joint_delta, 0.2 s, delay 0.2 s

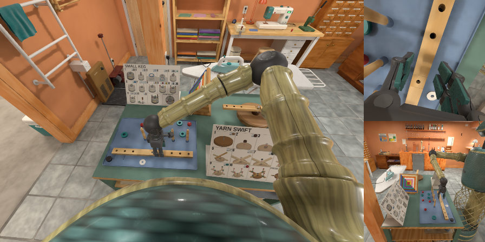R joints 97 8 62 116 84 63 17, 493 150 863, 0 0 -100, -100 -1 0, 52. Torso joints 722. Base. Head 3 50. Camera 127 4 1565, 64 4 -77, 6 -100 0

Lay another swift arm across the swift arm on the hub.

R483493483489479488505500 B500500500
